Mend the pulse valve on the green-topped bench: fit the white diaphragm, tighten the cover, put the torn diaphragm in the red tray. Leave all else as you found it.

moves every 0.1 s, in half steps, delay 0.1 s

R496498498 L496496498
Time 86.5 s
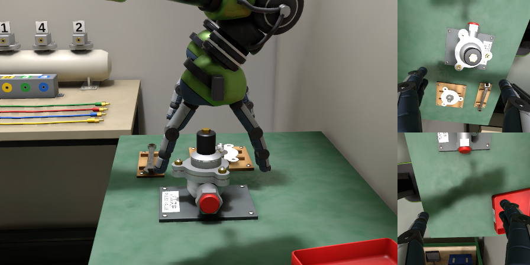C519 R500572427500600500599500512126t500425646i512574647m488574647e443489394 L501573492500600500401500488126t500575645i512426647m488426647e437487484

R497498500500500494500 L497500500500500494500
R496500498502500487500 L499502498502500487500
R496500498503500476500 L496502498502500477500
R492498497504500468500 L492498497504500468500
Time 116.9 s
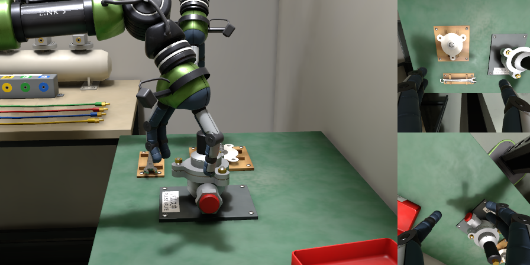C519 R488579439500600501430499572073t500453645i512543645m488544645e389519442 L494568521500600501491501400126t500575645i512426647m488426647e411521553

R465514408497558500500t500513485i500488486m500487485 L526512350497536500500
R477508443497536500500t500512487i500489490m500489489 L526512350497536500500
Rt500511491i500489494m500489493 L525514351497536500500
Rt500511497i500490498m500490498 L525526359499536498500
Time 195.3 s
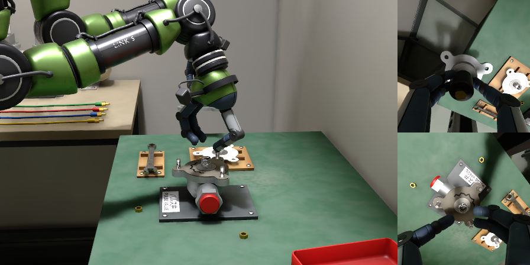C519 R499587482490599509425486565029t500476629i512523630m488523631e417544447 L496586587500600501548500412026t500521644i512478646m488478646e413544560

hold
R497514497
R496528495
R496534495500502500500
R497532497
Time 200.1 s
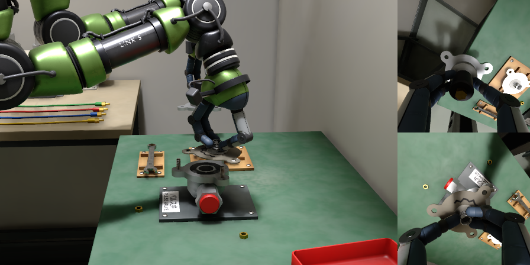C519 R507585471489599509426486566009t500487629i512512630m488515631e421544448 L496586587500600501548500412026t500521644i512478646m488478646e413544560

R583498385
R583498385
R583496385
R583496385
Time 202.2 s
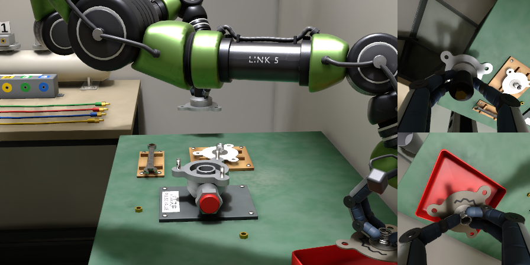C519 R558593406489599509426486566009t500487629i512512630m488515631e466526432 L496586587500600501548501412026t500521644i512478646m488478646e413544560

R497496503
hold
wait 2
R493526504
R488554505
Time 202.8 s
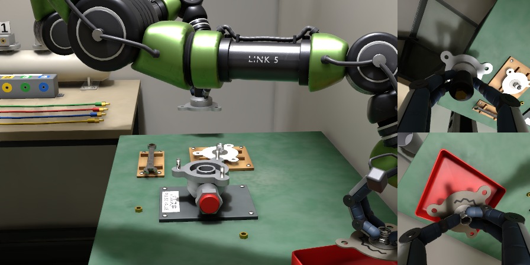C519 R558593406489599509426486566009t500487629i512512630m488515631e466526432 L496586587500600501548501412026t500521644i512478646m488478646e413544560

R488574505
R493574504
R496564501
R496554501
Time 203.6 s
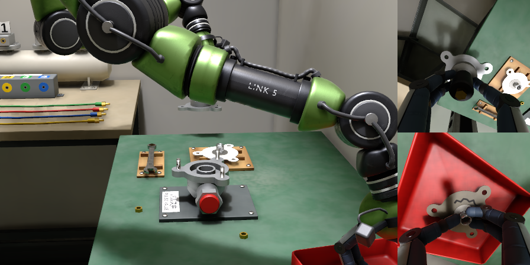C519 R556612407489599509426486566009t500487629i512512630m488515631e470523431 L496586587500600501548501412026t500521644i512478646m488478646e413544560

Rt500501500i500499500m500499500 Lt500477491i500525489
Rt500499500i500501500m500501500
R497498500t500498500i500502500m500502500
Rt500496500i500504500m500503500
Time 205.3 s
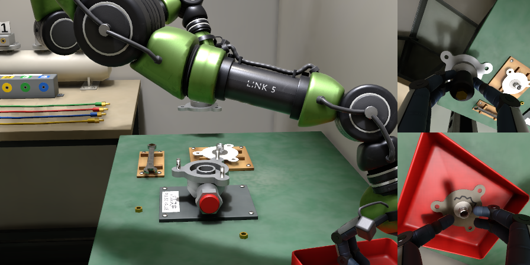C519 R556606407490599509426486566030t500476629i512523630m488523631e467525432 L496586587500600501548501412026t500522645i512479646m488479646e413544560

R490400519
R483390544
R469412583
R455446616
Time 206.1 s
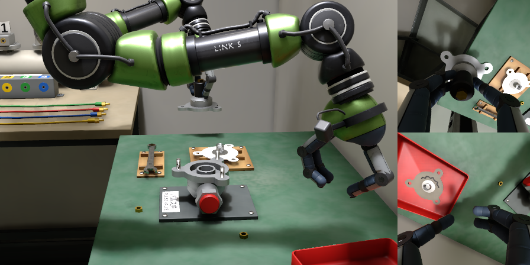C519 R545585437490599509426487566030t500476629i512523630m488523631e451536444 L496586587500600501548501412026t500522645i512479646m488479646e413544560

R444490646501498502500
R444490646
R444488646
R444490646
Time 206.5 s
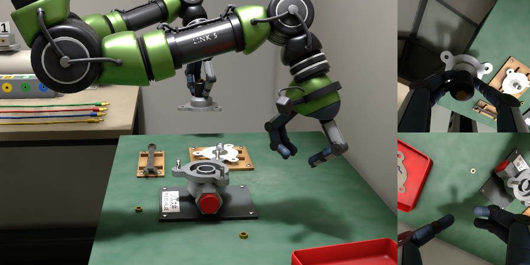C519 R535584462490599509425487565030t500476629i512523630m488523631e444539451 L496586587500600501548501412026t500522645i512479646m488479646e413544560

R444494646
R446502645
R447508647
R449510645
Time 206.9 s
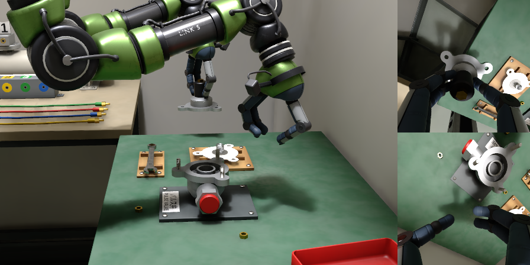C519 R526584487490599509425486565030t500476629i512523630m488523631e441539458 L496586587500600501548501412026t500522645i512479646m488479646e413544560

R450512647
R450514647
R449514648
R447516647
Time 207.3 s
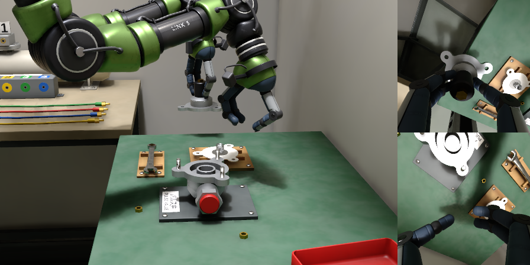C519 R517586513489599509425486565030t500476629i512523630m488523631e441537467 L496586587500600501548501412026t500522645i512479646m488479646e413544560

R449516645
R451520638
R461536605
R474554565
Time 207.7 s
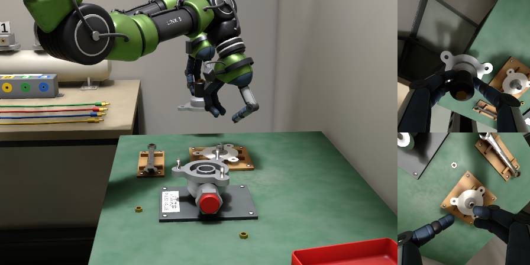C519 R509590536489599509425486565030t500476629i512523630m488523631e443532479 L496586587500600501548500412026t500522645i512479646m488479646e413544560

R487560527
R495550507
R499532498
hold
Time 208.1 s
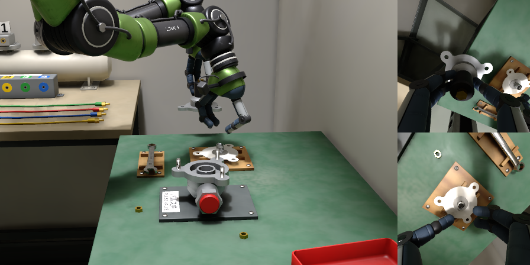C519 R507599540489599509425486565030t500476629i512523630m488523631e444531482 L496586587500600501548501412026t500522645i512479646m488479646e413544560

hold
hold
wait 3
R499498496
hold
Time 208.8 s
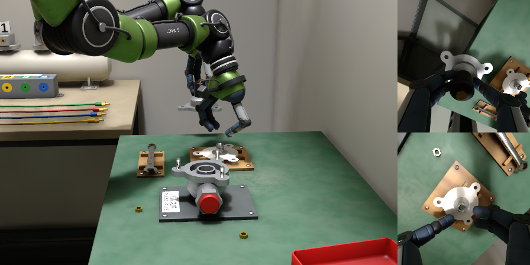C519 R508600540489599509425486565030t500476629i512523630m488523631e444531482 L496586587500600501548500412026t500522645i512479646m488479646e413544560

hold
R497498497
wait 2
R497514497
R497530497
R499540496
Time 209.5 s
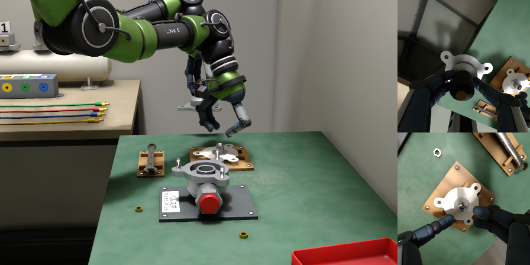C519 R507601540489599509425486565030t500476629i512523630m488523631e444531482 L496586587500600501548500412026t500522645i512479646m488479646e413544560

R499538496
R499530496
R497522497
R499516498
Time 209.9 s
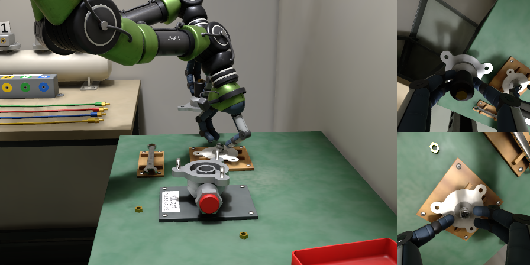C519 R508608539489599509425486565030t500476629i512523630m488523631e445530482 L496586587500600501548500412026t500522645i512479646m488479646e413544560

R496514498
hold
R497504497
R499500498
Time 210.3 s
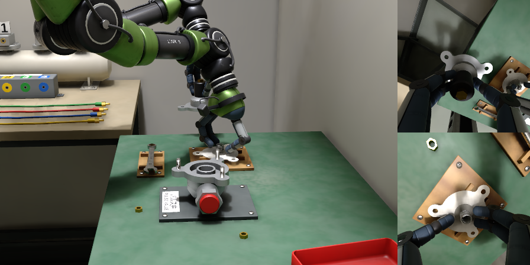C519 R507610539489599509425486565030t500476629i512523630m488523631e445530483 L496586587500600501548500412026t500522645i512479646m488479646e413544560

hold
hold
Rt500504500i500496500m500496500
Ri500495500m500495500
Rt500505500m500495500
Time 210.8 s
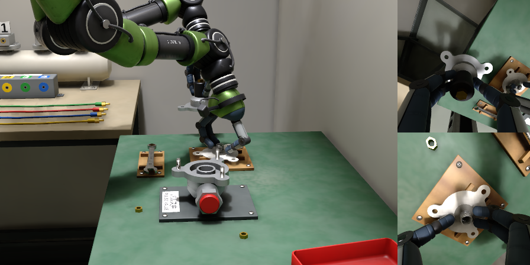C519 R508610539489599509425486565025t500479629i512520630m488521631e445529483 L496586587500600501548500412026t500522645i512479646m488479646e413544560

Rt500505500i500495500m500495500
Rt500505500i500495500m500495500
Rt500505500i500495500m500495500
Rt500505500i500495500m500495500
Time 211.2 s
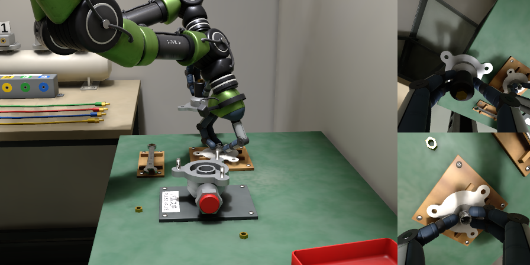C519 R507610539489599509425486565014t500484629i512515630m488515631e445529483 L496586587500600501548500412026t500522645i512479646m488479646e413544560

Rt500505500i500495500m500495500
Rt500499500i500495500m500500499
Rt500501499i500500499m500498499
Rt500503497i500499498m500496497
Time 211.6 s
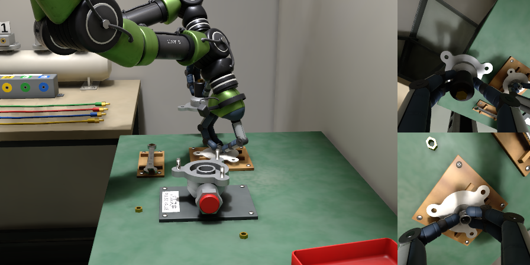C519 R507610539489599509425486565011t500485630i512512631m488514631e445529483 L496586587500600501548500412026t500522645i512479646m488479646e413544560

Rt500505497m500496498
Rt500504498i500499499
Rm500497499
hold
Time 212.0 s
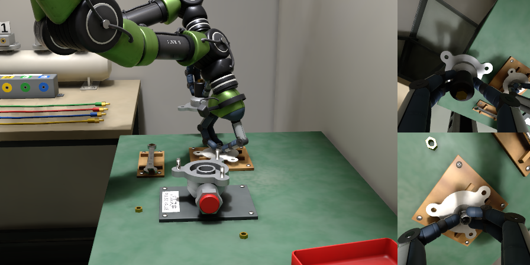C519 R507610539489599509425486565010t500486629i512512630m488514631e445529483 L496586587500600501548500412026t500522645i512479646m488479646e413544560

R497496497
R497494497
R499490498
R499486498
R499480498
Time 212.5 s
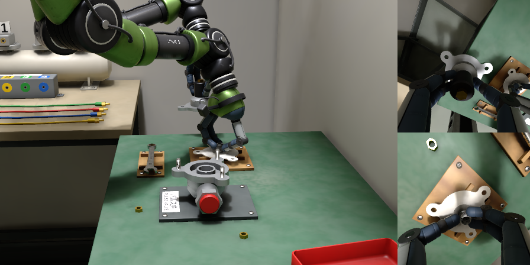C519 R507609539489599509425486565010t500486629i512512630m488514631e445530483 L496586587500600501548500412026t500522645i512479646m488479646e413544560

R497476497i500498499m500496498
R497468497
R497464497
R499472498
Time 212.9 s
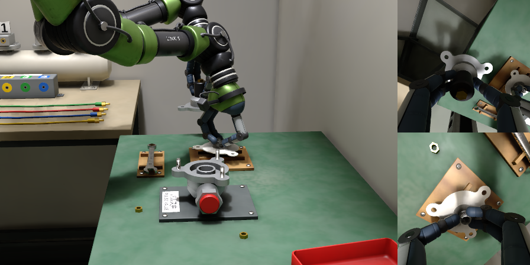C519 R507605539489599509425486565010t500486629i512512630m488514631e444531482 L496586587500600501548500412026t500522645i512479646m488479646e413544560

R499484498
Rt500504498
hold
hold
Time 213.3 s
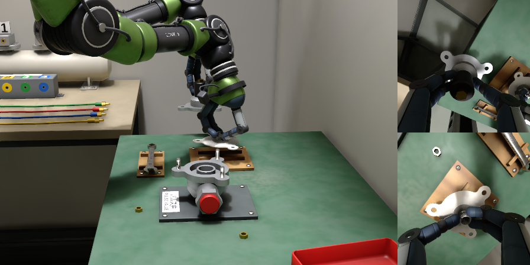C519 R508603539489599509425486565010t500486629i512512630m488514631e444531481 L496586587500600501548500412026t500522645i512479646m488479646e413544560

R499472498
R498446494
R494418478
R489408454
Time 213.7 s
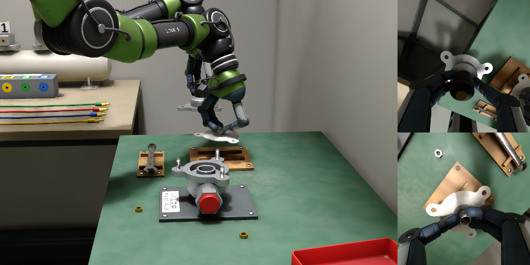C519 R508596539489599509425486565010t500486629i512512630m488514631e443532480 L496586587500600501548500412026t500522645i512479646m488479646e413544560

R483428419500498500500
R479458388500496500500
R475484368500496500500 Lt500476490i500524490
R474494361500496500500
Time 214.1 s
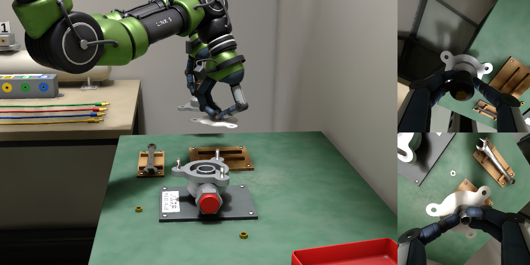C519 R505586523489599509424486564010t500486629i512512630m488514631e436538468 L496586587500600500548500412026t500522645i512479646m488479646e413544560

R474498361502496499500
R473498362
R473498362500496500500
R474498366500496500500
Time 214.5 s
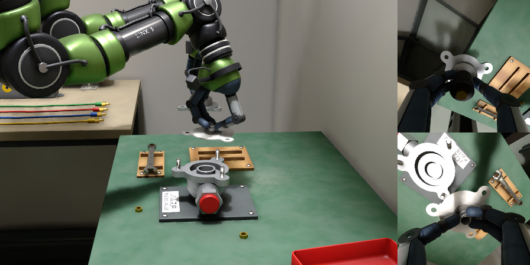C519 R501586499490599510423485562010t500486629i512512630m488514631e425543454 L496586587500600501548500412026t500522645i512479646m488479646e413544560

R478504384
R482510409
R488516447
R493518474
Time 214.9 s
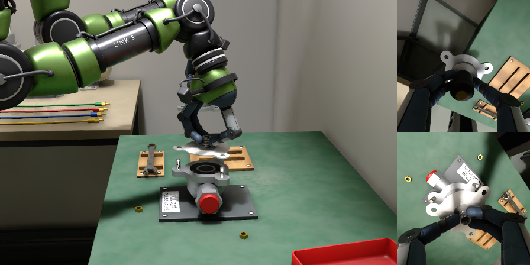C519 R499587482489599511422485561010t500486629i512512630m488514631e416544447 L496586587500600501548500412026t500522645i512479646m488479646e413544560

hold
hold
hold
hold
hold
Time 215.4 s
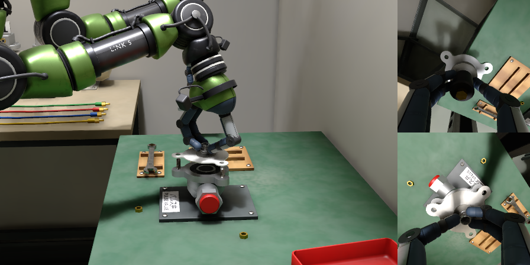C519 R498589481489599510422486561010t500486629i512512630m488514631e415544446 L496586587500600501548500412026t500522645i512479646m488479646e413544560

R500504500500498500500
R501506502
R503506503501498502500
R500502503
R497502500
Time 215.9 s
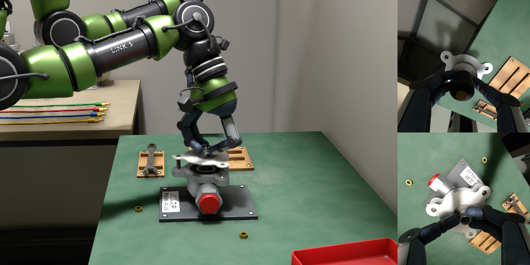C519 R499590482489599510422485560010t500486629i512512630m488514631e416544447 L496586587500600501548500412026t500522645i512479646m488479646e413544560

hold
R495500497
R496500495
R499500496
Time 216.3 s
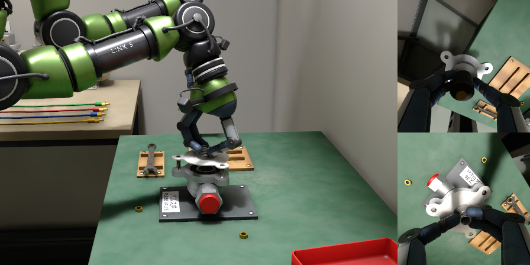C519 R499591482489599510422485560010t500486629i512512630m488514631e415544447 L496586587500600501548500412026t500522645i512479646m488479646e413544560

hold
R500500500
hold
R498502501
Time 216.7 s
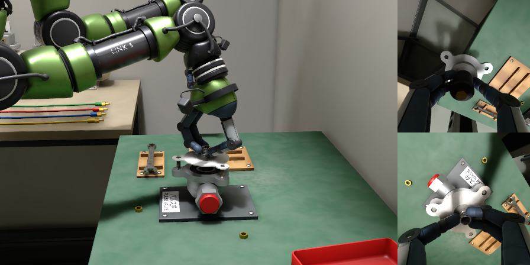C519 R499591482489599510422485560010t500486629i512512630m488514631e415544447 L496586587500600501548500412026t500522645i512479646m488479646e413544560

hold
R496502501
R496500498
hold
